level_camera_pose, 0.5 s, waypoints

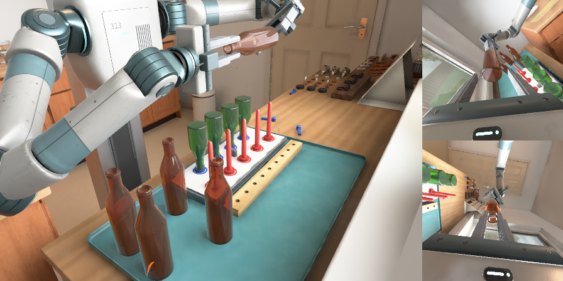R 46 123 695, 59 0 80, 0 -100 0, 26. L 156 130 833, -42 24 -88, -61 64 46, 88. Base. Camera 498, -2 47 88, 100 5 0
R511531424559500580500400500026 L539532458458524412439564546088 B500500500

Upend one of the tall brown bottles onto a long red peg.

R511531424559500580501400500000 L533532451459524412439564546088
